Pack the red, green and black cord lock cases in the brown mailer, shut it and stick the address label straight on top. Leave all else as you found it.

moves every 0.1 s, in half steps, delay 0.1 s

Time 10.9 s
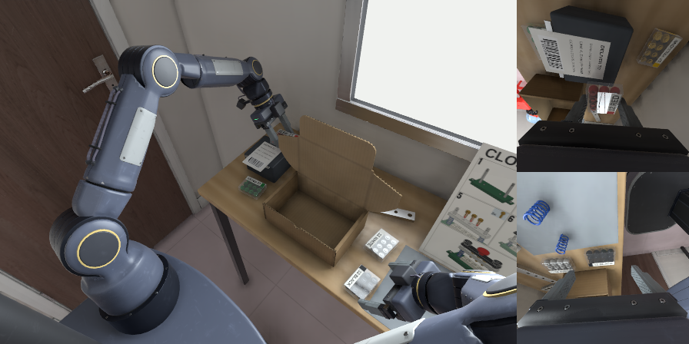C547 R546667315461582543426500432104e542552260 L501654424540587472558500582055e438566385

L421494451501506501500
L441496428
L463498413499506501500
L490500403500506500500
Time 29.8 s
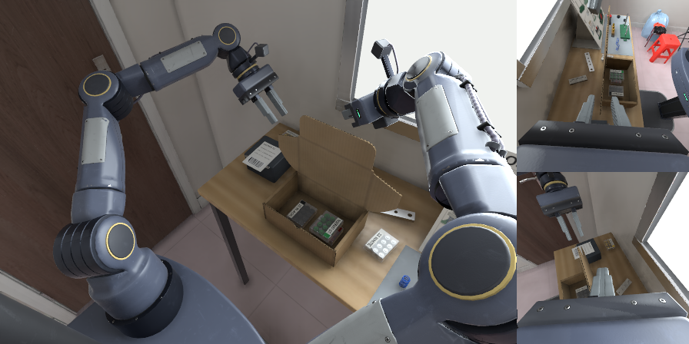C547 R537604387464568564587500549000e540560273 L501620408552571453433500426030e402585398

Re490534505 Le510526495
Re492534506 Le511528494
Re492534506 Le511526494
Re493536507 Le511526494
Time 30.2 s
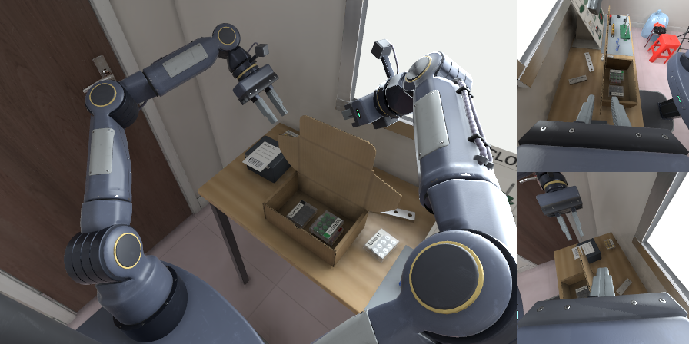C547 R537604387464568564587500549000e538567273 L501620408552571453433500426030e403591397

Re493536507 Le512526495
Re492536509 Le512528495
R499498499e492538512 Le514528494
Re492538512 Le514528494
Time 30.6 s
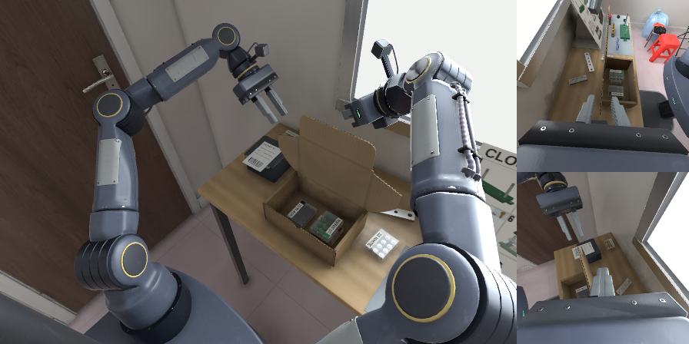C547 R537604387464568564587500550000e537574274 L501620408552571453433500426030e405596395

Re494538513 Le515528495
Re494538513 Le517528493
Re492538515 Le517528493
Re491540516 Le519530493
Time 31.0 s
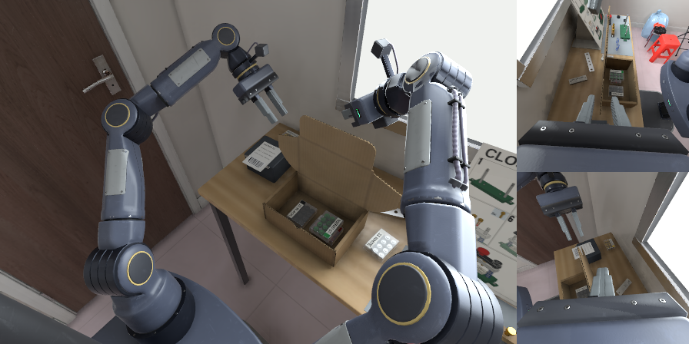C547 R537604387464568564587500549000e535582276 L501620408552571453433500426030e408602394

Re492540517 Le519530493
Re491540519 Le521530492
R500500497e491542522 Le524530492
Re493538520 Le522528493
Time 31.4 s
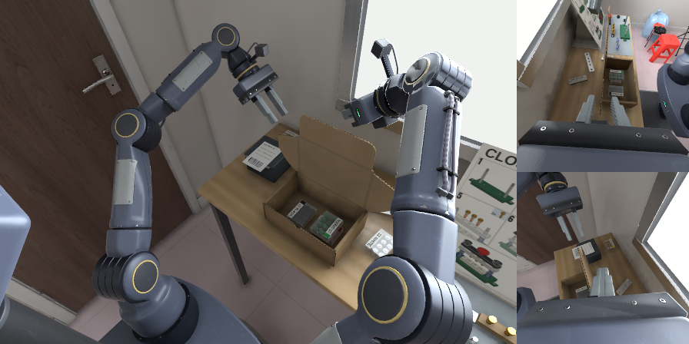C547 R537604387464568564587500550000e533590280 L501620408552571453433500426030e412608392

Re492530517 L500500497e515520495
Re495520514 Le511514497
R497500497e496516510 Le510512498
Re499512507
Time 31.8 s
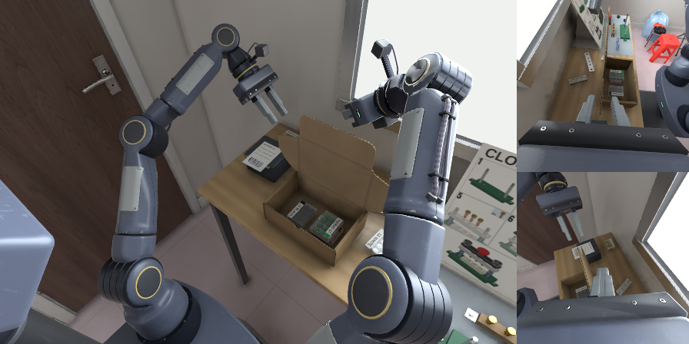C547 R537604387464568564587500549000e531596283 L501620408552571453433500426030e416612391

hold
hold
hold
R500504497 L504508493500500497500
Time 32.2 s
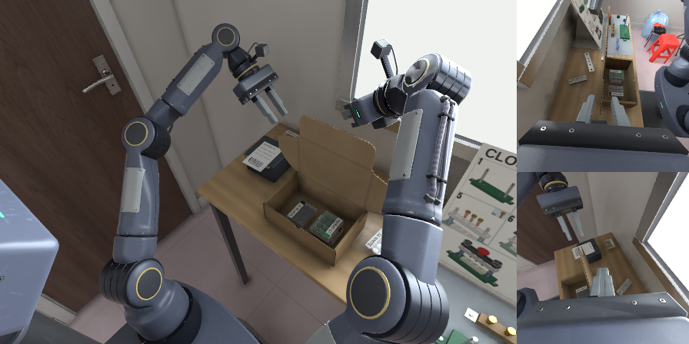C547 R537605387464568564587500550000e531598283 L501620408551571453432500426030e417613390

R500510497 L511518485
R498518496 L521530476
R497526495 L529540470
R497528495500502500500 L533548466
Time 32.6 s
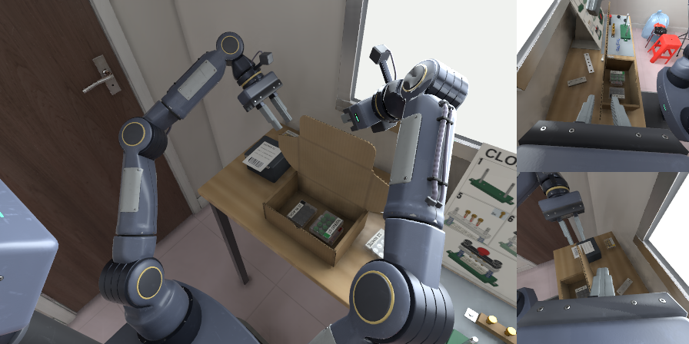C547 R537608386464568564587500549000e532597282 L504625405552571452432500426030e414614391

R496526496 L533548466499500499500
R497520495 L531544469
R498514496 L528538472
L520528478
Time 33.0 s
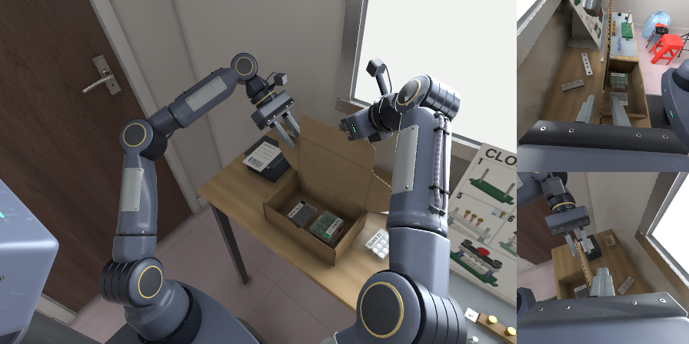C547 R536613386464568564587500549000e533596278 L512636398552570452432500426030e413616393

R499502499 L512516487
L504506493
hold
L499498499
